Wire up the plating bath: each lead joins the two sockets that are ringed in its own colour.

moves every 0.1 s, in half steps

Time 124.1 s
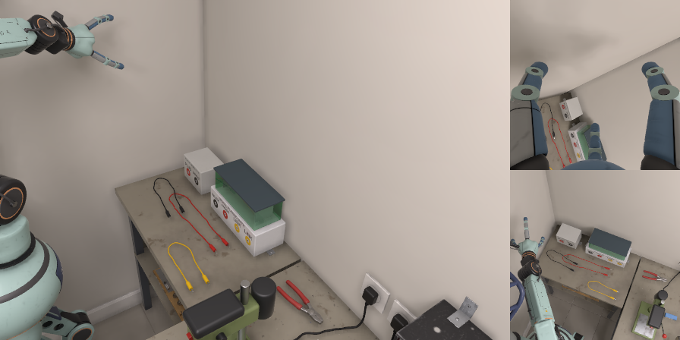C536 R394611558534537586591465479142t500418647i571541647m429541647e351579420

Rt500501500i499499500m501499500
Rt500505500i493496501m507496501
Rt500523506i477487506m523487506
Rt500539507i474485505m526485505
Rt500539504i474485503m526485503
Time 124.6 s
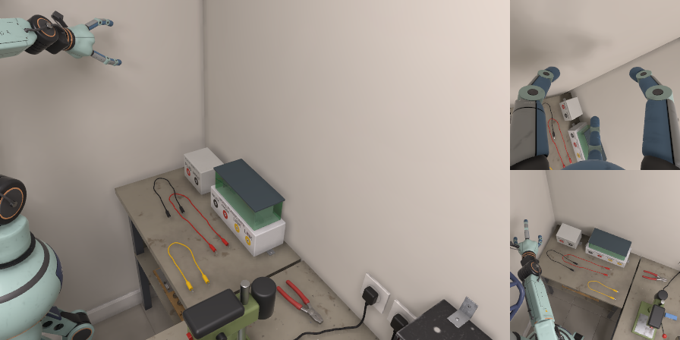C536 R394611558534537586591465479103t500441652i552530652m448530652e351579420

Rt500543495i474485499m526485499
Rt500544485i474485496m526485496
Rt500541478i478488495m522488495
Rt500536470
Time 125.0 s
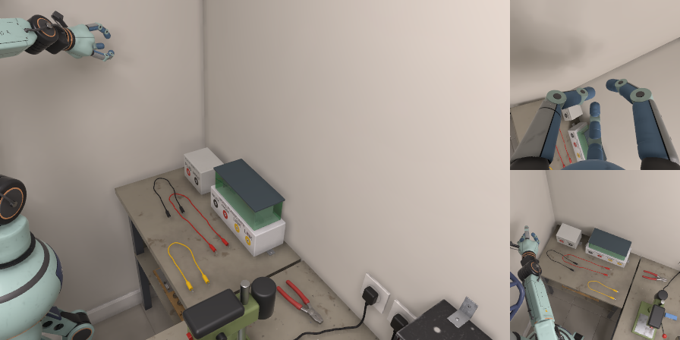C536 R394611558534537586591465479018t500498639i521512649m479512649e351579420

Rt500528470
Rt500519476
Rt500510486i499499499m501499499
Rt500503491
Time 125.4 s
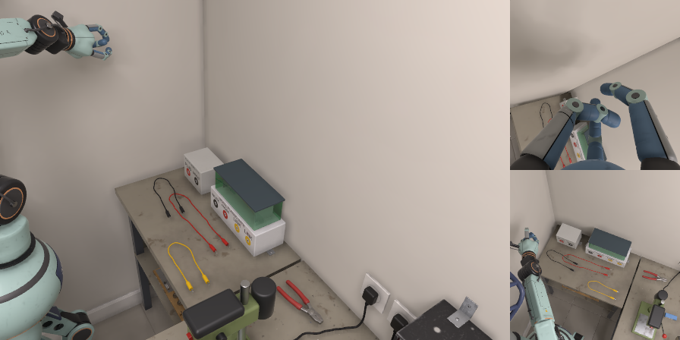C536 R394611558534537586591465479026t500528607i515509647m485509647e351579420

hold
R507508498497500497500t500499496
R516522494491502494500t500499497
R530544489481502487500
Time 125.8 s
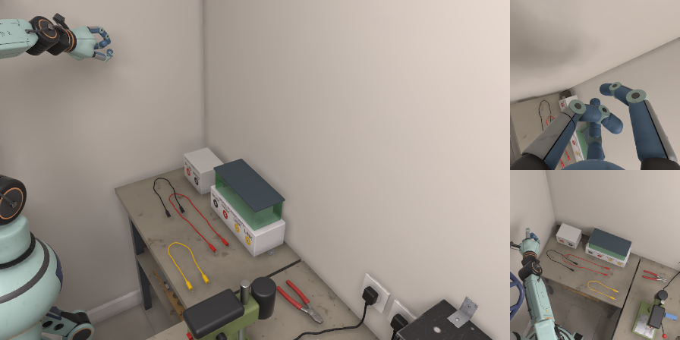C536 R395613557535538586591463480025t500528602i515509646m485509646e351579421

R546568483468502479500
R557584479459500473500
R559592478452496469500
R555588479450492471500t500500501
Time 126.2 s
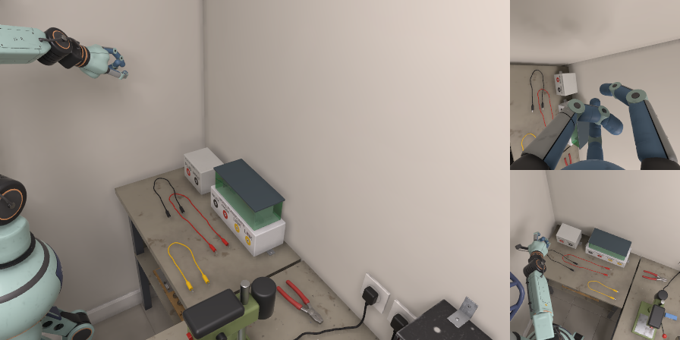C536 R407631553544554572581442495025t500528600i515509646m485509646e351577429

R552584480449490473500
R551582480447486472500t500501501
R546578483447482474500t500501501
R541574484448480476500
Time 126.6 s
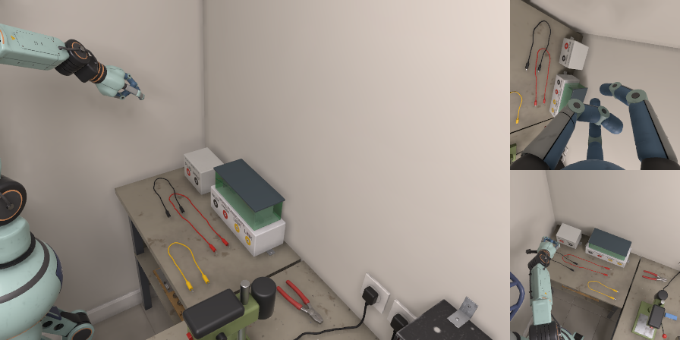C536 R418649549550568554566430527025t500528602i515509646m485509646e355576441

R539574485448478478500
R536572487447476482500
R534568488448474485500
R532566488448472485500
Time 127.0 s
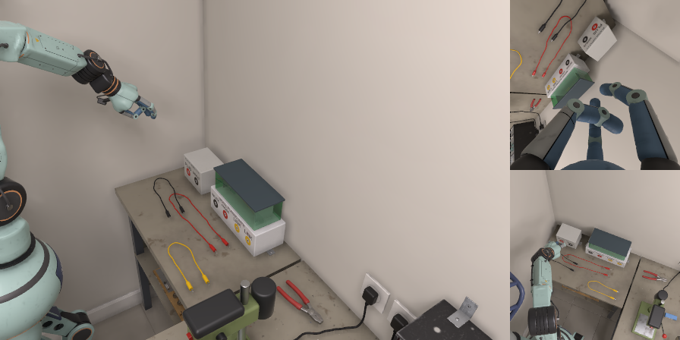C536 R426665545552578534548440564026t500529602i515509646m485509646e361577454

R532566489450470487500
R529566491449468491500
R529566491448468493500
R527564492450468493500
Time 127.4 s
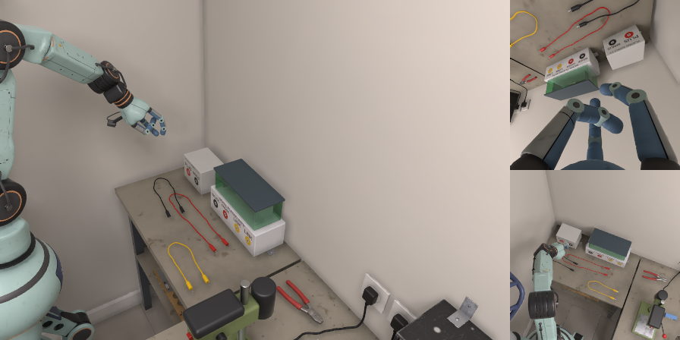C536 R433680542553583515525467591026t500529602i515509646m485509646e368580468

R524564494450466495500
R524564494451466498500
R524566494451466498500
R522566495451464500500
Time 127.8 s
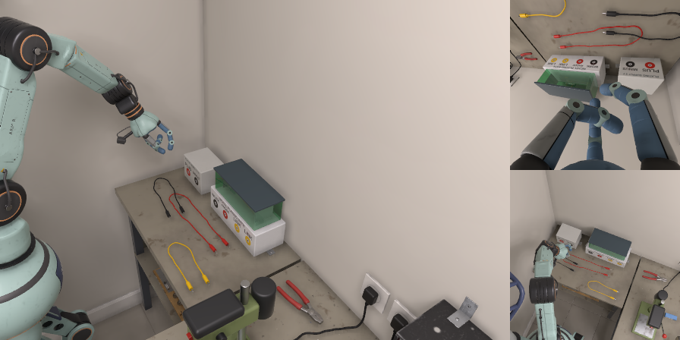C536 R438694541554584497500503600026t500529602i515509646m485509646e375587482

R519568497450464504500
R519568499453466505500
R517572498453466507500
R516574500452464508500
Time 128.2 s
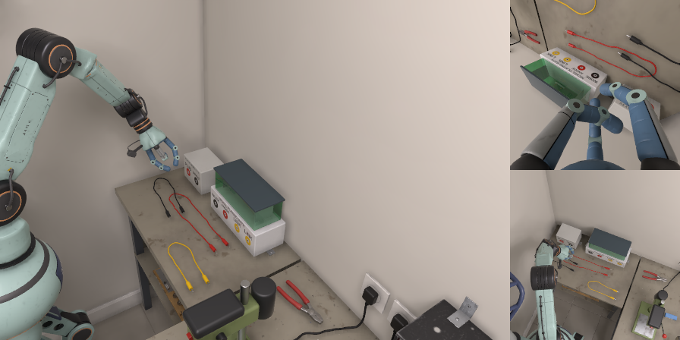C536 R442707540554582483477534591026t500529602i515509646m485509646e382597496

R514578502452464508500
R512584501452466509500
R512588503454466511500
R508582502462472511500
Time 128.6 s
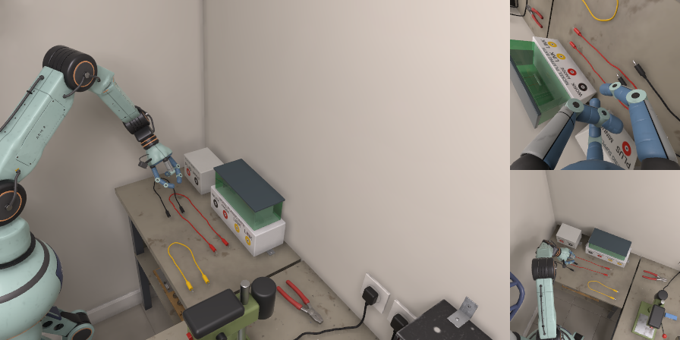C536 R446727539555576466450563560026t500529602i515509646m485509646e388613510

R504576501468478511500
R502556500480486507500
R501536502
R500520500498498501500
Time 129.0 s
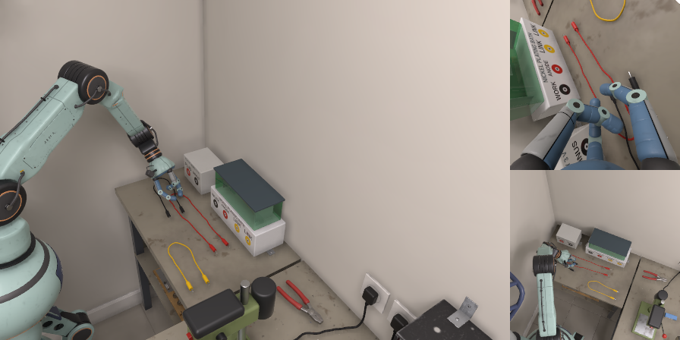C536 R446740540555573460441568543026t500529602i515509646m485509646e391625517

hold
hold
hold
hold
R502500500500500498500
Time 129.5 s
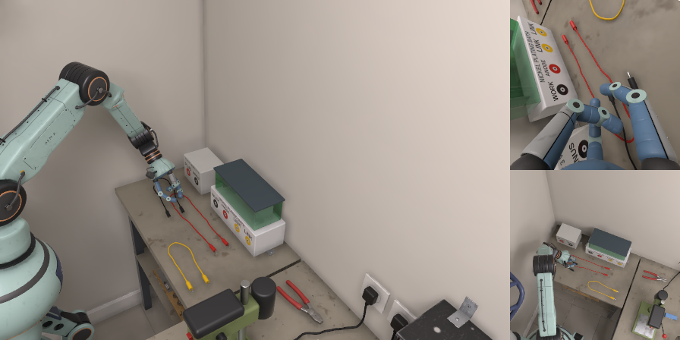C536 R446740539555573460441568543026t500529602i515509646m485509646e391625517

hold
hold
R500498502
hold
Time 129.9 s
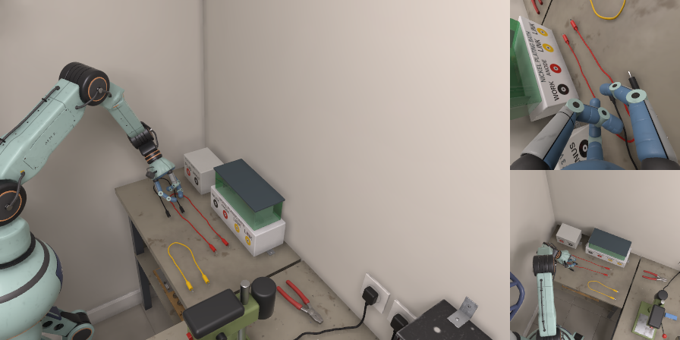C536 R446740540555573460441568543026t500529602i515509646m485509646e391626517

hold
hold
R500508506500502500500
R500520515
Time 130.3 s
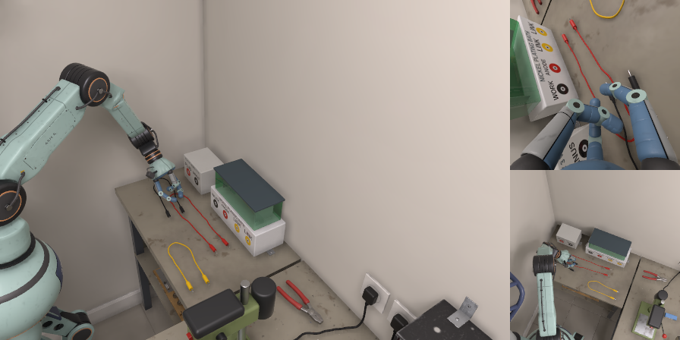C536 R446741540555573459441568543026t500529602i515509646m485509646e391626518

R503534521502504500500
R502544523502506500500
R501548519
R501546513500502500500
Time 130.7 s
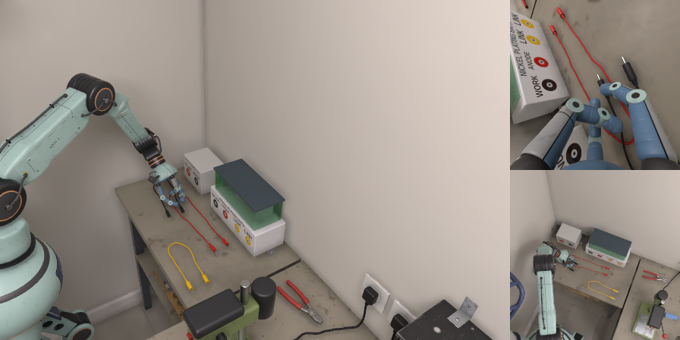C536 R447751545554573458443568546026t500529602i515509646m485509646e392636522

R500538506
R500532502
R500522502
R500512500
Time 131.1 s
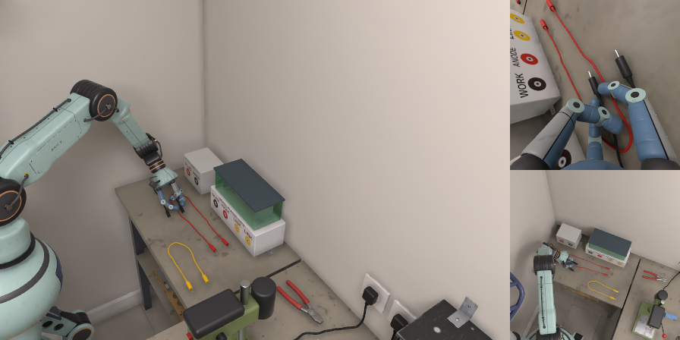C536 R446756546553573458443568546024t500529602i515505645m485507646e392641524

R502510499
Rm499503502
Rm499505503
Rm499508503
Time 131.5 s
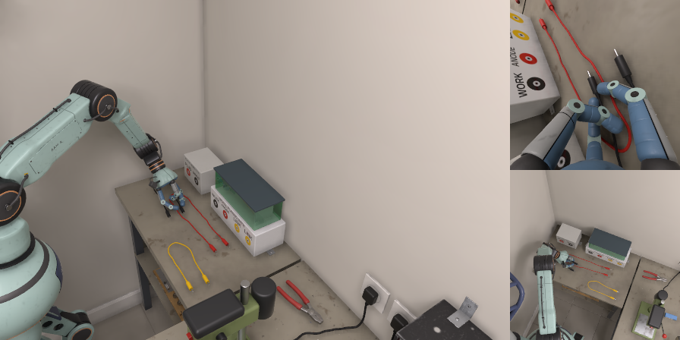C536 R446756546553573458443568546023t500529602i515504645m486506646e392642524

Ri487497498m500505502
Ri477491486m500503501
Ri478491485m518491489
Ri480491483m519492488
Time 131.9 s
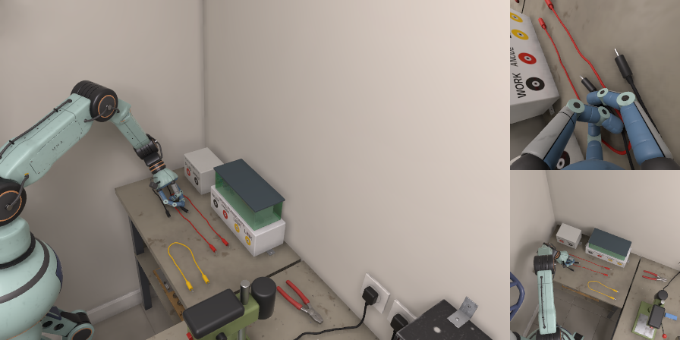C536 R447757546553573458443568546014t500529602i495494633m493504643e393642524

Ri487495485
Ri494500491
Ri499502496
Rt500499501i499502499
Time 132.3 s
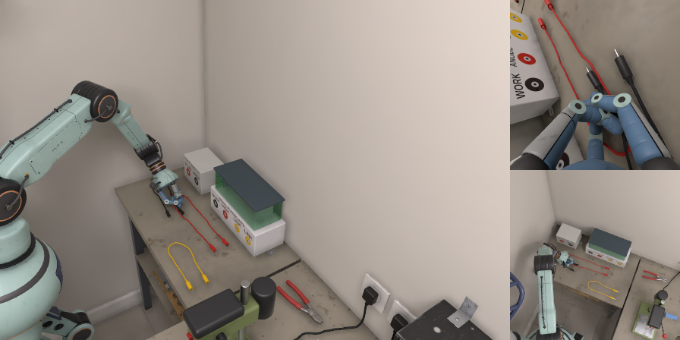C536 R447757546553573458443568546014t500529601i489491623m502500638e393642524

hold
Rt500499502
Ri499502500
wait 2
R500492500
R500486500
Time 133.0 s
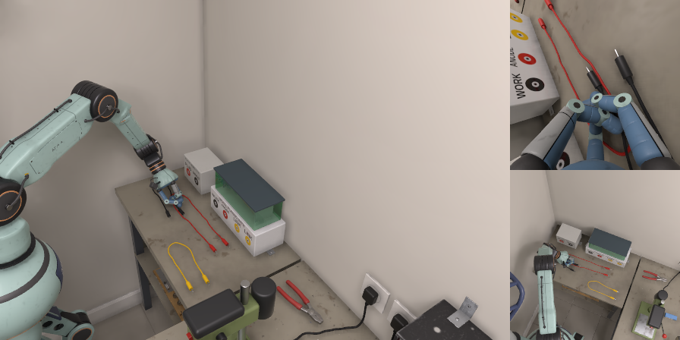C536 R447757546553573458443568546014t500529601i489491623m502500637e393642524

R498490500
hold
Rt500499501
hold
Rt500499502i505505510m493503508
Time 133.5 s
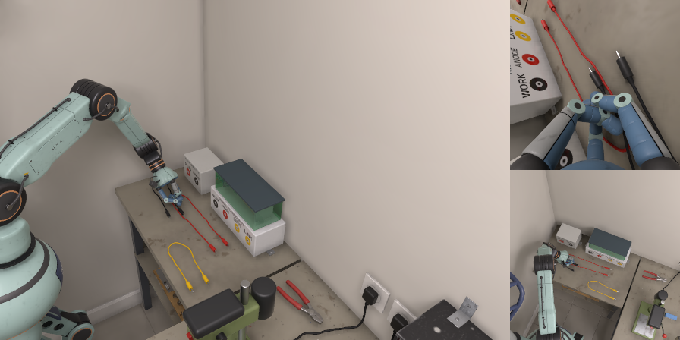C536 R447755546553573458443568546013t500529600i489492623m502501638e392641524

Ri516511516m483508509
Rt500500502i518512516
Ri519512514
Ri514509510
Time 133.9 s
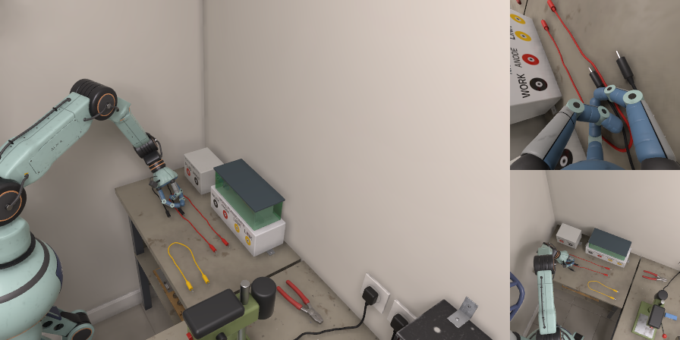C536 R447755546553573458443568546020t500529602i509505642m486508646e392641524

hold
Ri508505505
Ri509507505
Rt500500499i511508505
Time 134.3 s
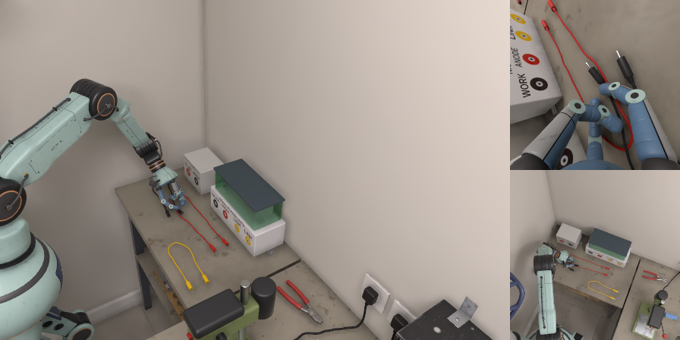C536 R447755546553573458443568546025t500529602i515508647m486508646e392640524

Ri510508504
Rt500499500i510509504
R500502498t500500501i508508503
Ri507508502
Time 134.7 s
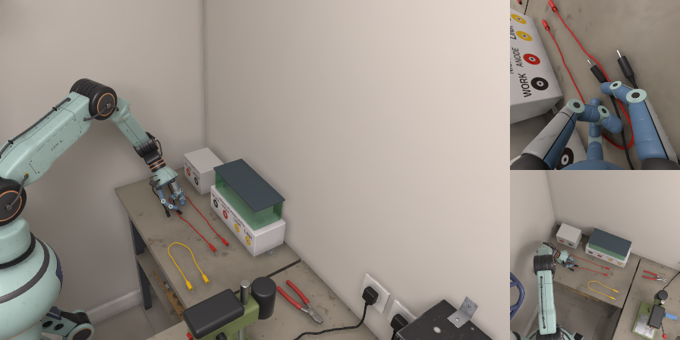C536 R447755546554573458443568546026t500528602i517509648m486508646e392640524

Ri505508501
Ri503507501
Ri501506501
Ri499505501
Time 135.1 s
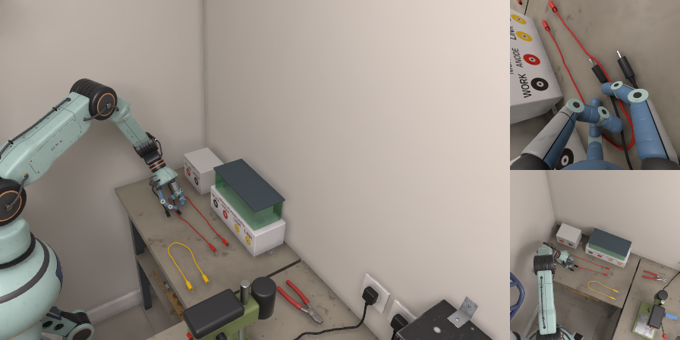C536 R447755546553573458443568546027t500529603i517510647m486508646e392640524

R500500500i498503502
R500492500i497502502
R500482500i496501501
R500476500i497499500
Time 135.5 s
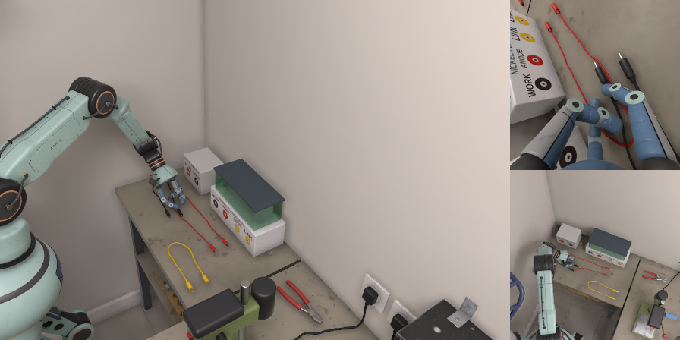C536 R447752545553573458443568546025t500529603i513511648m486508646e392639523

R500476500i500498499
R500486500i502498499
hold
hold
Ri498498500m503498501
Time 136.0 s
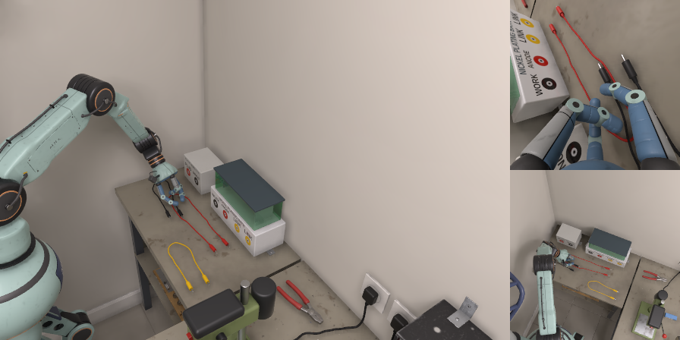C536 R447750546553573458443568546025t500529603i514509647m486508646e392636522

Ri496497500m504497501
Rm504498500
hold
hold
hold
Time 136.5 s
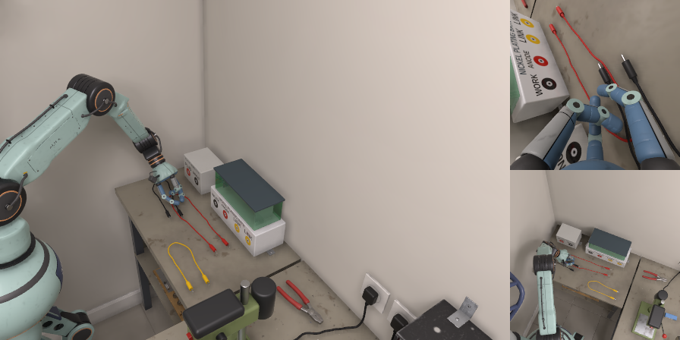C536 R447750545553573458443568546019t500529603i510506647m489506647e392636522

hold
hold
hold
R499500498500508500500
R499502496500516500500
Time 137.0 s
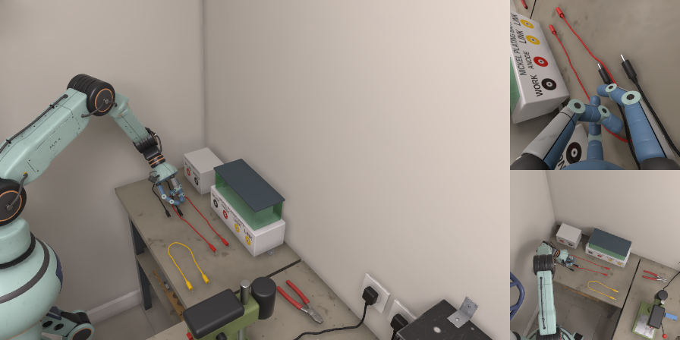C536 R447750545553573458443568546019t500529603i510506647m490506647e392637522

R500504494500524500500
R500504494500532500500
R499506496500538500500
R499508496498538500500
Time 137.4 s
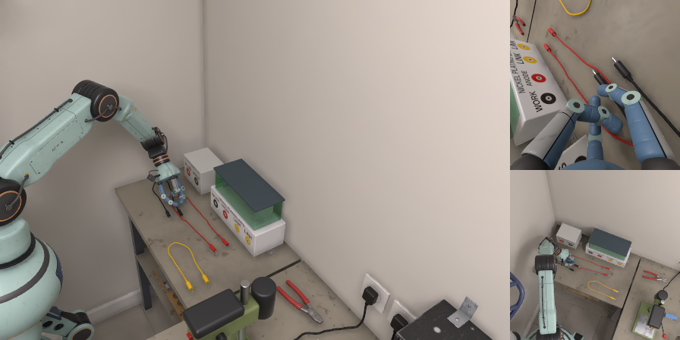C536 R446751544542573446456568558019t500529603i510506647m490506647e394642523

R500514494498534500500
R500518494500528500500
R498524493500518500500
R500528494t500500499
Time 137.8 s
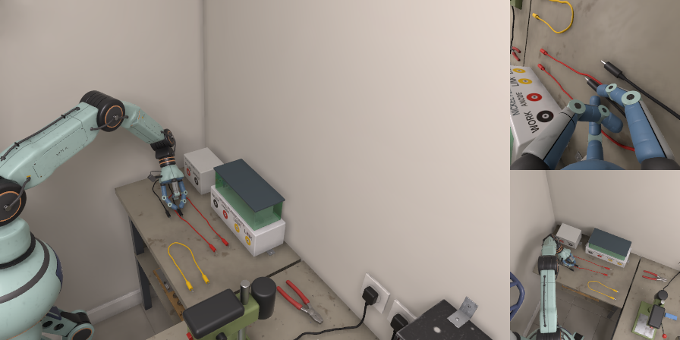C536 R446754542530573439468568566019t500529603i510506647m490506647e397651524

R499524498
R500516500
hold
Rt500500501m501505501
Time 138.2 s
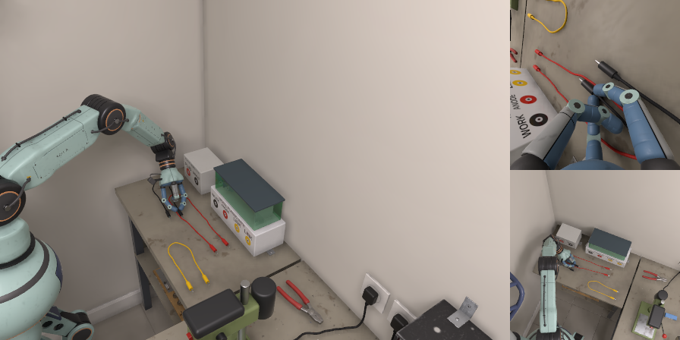C536 R445757542529573438469569566016t500529602i510500645m490503646e397653525

Rm501508502
Rm501511502
Ri488498493m502508502
Ri482495488m505502500
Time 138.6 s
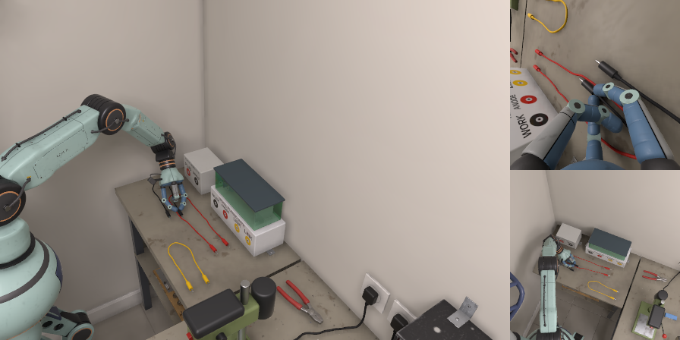C536 R445757542529573438469569566015t500529603i508500644m490503646e397653525

Ri477494483m516494488
Rt500500499i476496483
Ri475499482
Ri474502482
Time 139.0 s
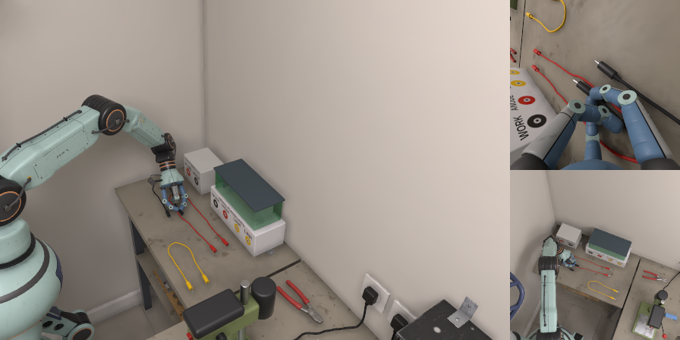C536 R445758542529573438469569566013t500529602i504498641m489499643e397653525

Ri473503482
Rt500500501i474502482m518497491
Rm520497490
hold
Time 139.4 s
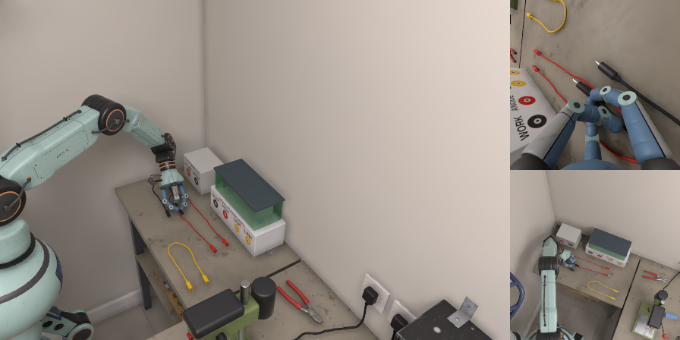C536 R445758542529573438469569566013t500529602i502499641m488499644e397653525

hold
R500492502
R499482504502496500500
R498476508508484508500
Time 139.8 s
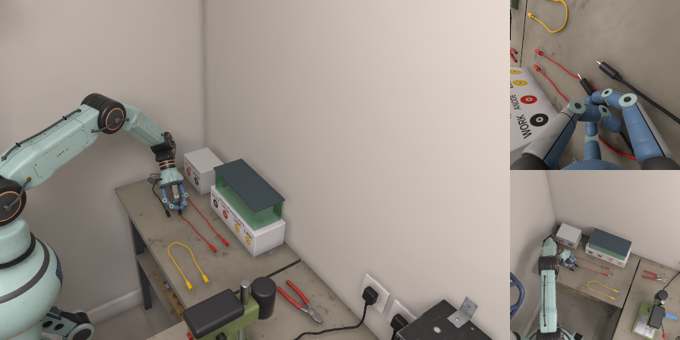C536 R445757542529573438469568566014t500529603i500504641m487498644e397651524

R498476510514470518500
R498480510519460523500
R497484512521456524500
R499488512518462519500
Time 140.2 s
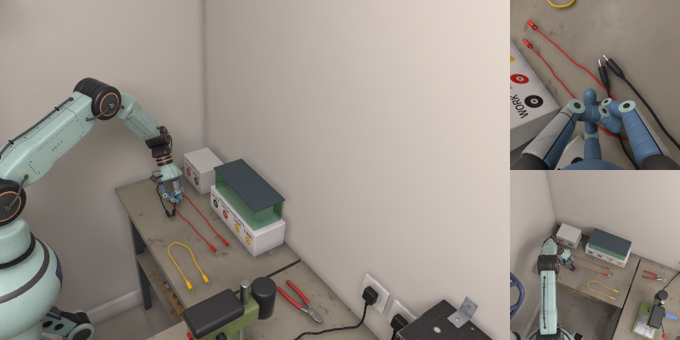C536 R445753544532583454445556562022t500529603i486510634m505489633e397636520

hold
R500500502501496502500
hold
R500500500i499489496m498508503
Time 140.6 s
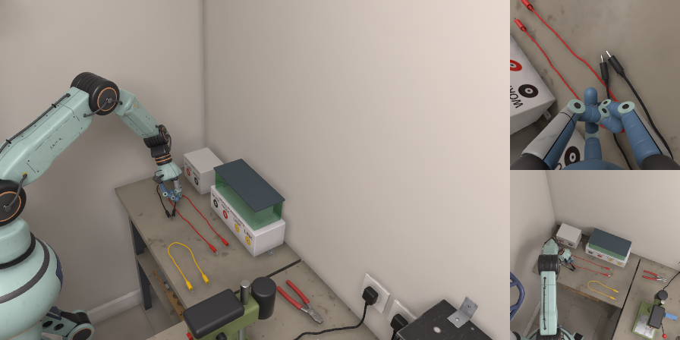C536 R445752546532587463434549557024t500529603i484510633m508489631e397633518

Ri527496513m482517516
Rt500500499m483517515
Ri524499509m482516513
Rt500499500m487511506
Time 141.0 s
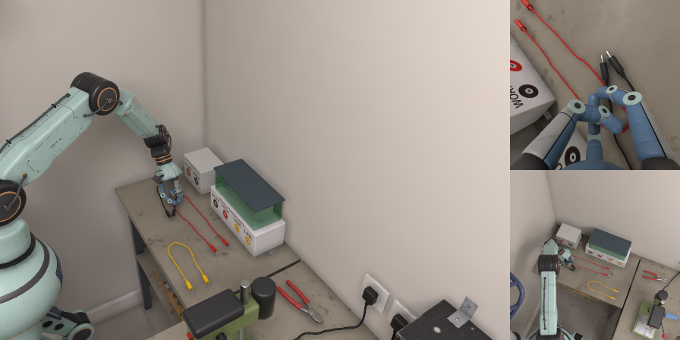C536 R445752546532587463434549557014t500529602i508508645m495501643e397633518

Rt500500501
hold
hold
hold
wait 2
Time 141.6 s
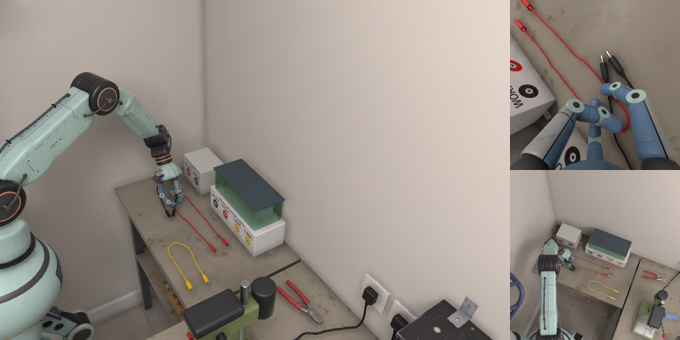C536 R445752546532587463434549557026t500529603i515509647m485509647e397633518

hold
R496498499499506498500
R492494498499512496500
R488490499498522493500
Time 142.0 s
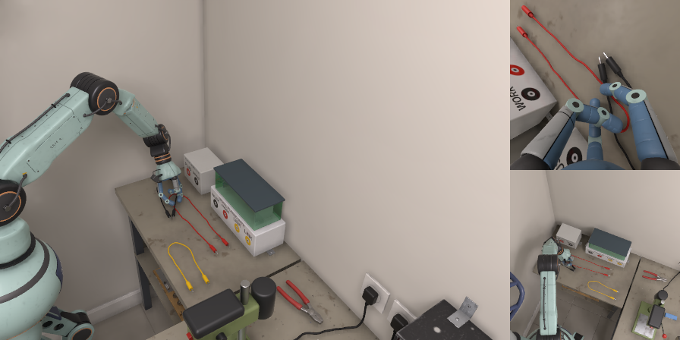C536 R444751546532586461439550561026t500529603i515509647m485509647e396633518

R484488498497532489500
R484490498495532488500
R488492497494526490500
R490492499496518493500
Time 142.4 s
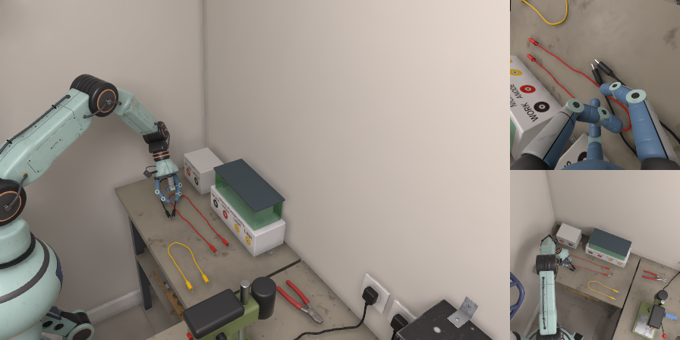C536 R441749545529583452456556570026t500529603i515509647m485509647e395636520

R492494500499510496500
hold
R499500498500502500500
R500500498
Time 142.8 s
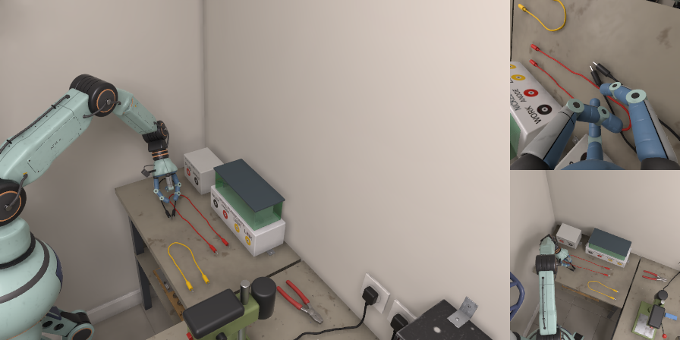C536 R439748545528582450461557572026t500529603i515509647m485509647e394636521

hold
hold
R503506495
R507514487
R509526482498500501500
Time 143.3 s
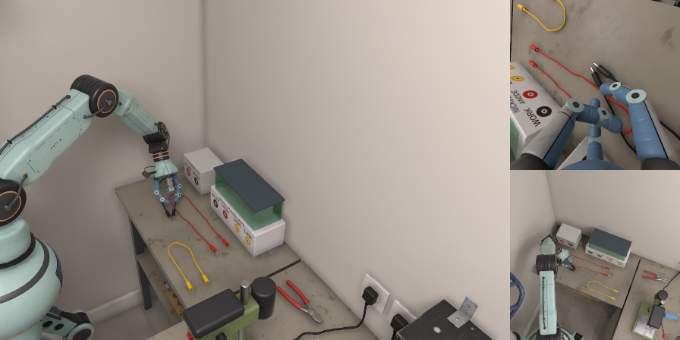C536 R440749544528582450460557572026t500529603i515509647m485509647e395636520

R508534484
R507532489
R504526493
R501520496
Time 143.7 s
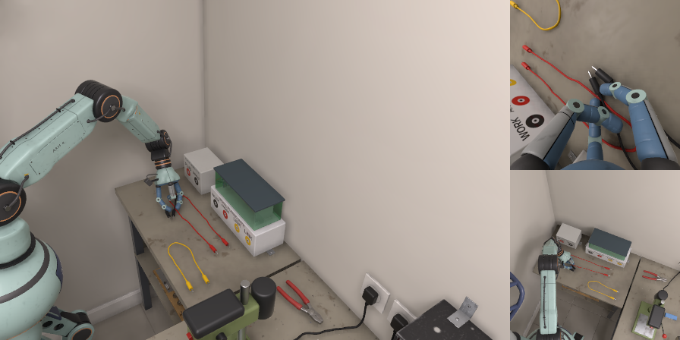C536 R442756541527582449460558571026t500529603i515509647m485508647e397641521

R500512500
Ri501502501m499503501
Ri502505502m499506502
Ri502508503m499509503
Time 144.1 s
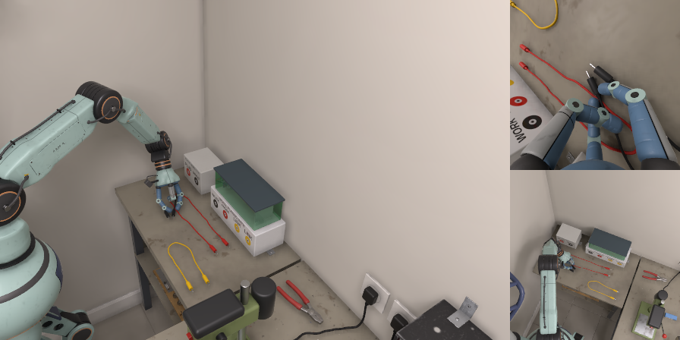C536 R442756541528582449460558571024t500529603i515506646m486506645e397641521

Ri502511504m498512504
Ri503513504m497514504
Ri503515504m496515504
hold
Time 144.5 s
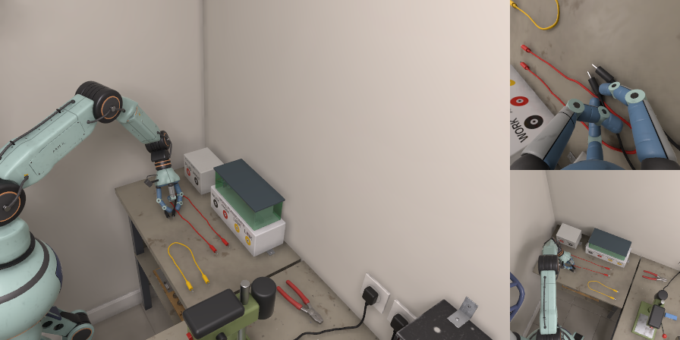C536 R442756541528582449460558571025t500529603i514508647m486508647e397641521

hold
hold
Ri494496500m506496500
Ri481489489m519489489
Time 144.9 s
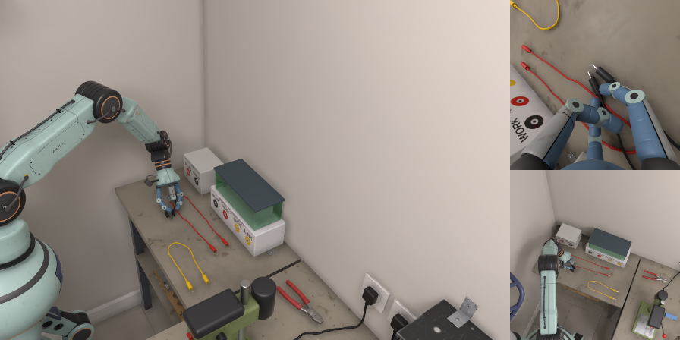C536 R442756541528582449460558571024t500529603i514507647m486507647e397641521

hold
Ri488495492m513496492
Ri490499495
Ri489498495m513498494
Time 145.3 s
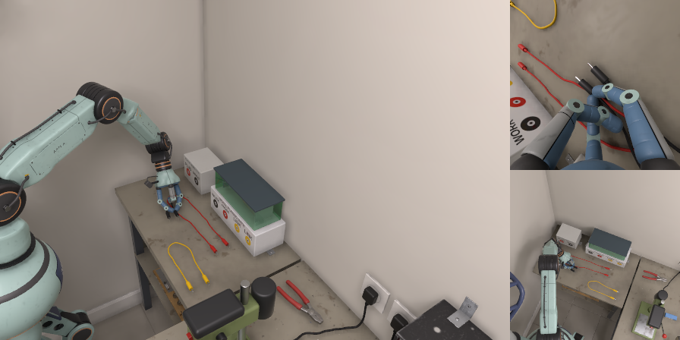C536 R442757541527582449460558571014t500529603i508500643m491501644e397642521

Ri489497494m513497493
Ri489496494m513496493
Rt500500499m513496492
Ri489496493m513496492
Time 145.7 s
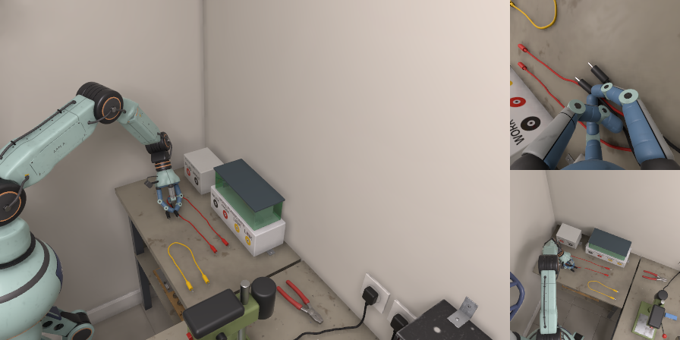C536 R442757541527582449460558571014t500529602i508498643m492499644e397642521

hold
hold
R498490501
R497478503502496499500
